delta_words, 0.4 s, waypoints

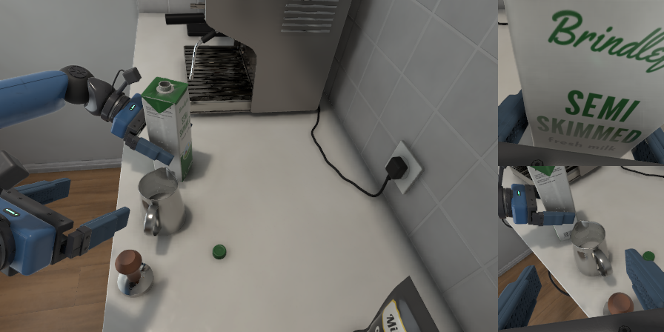R -186 371 252, 36 54 76, 91 0 -42, 94. L -112 471 492, 89 41 -21, -23 0 -97, 94. Camera 565, 7 73 68, 100 -10 0

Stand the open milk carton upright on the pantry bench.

R right 0 L left 9 up 5 away 3 tipaway 0
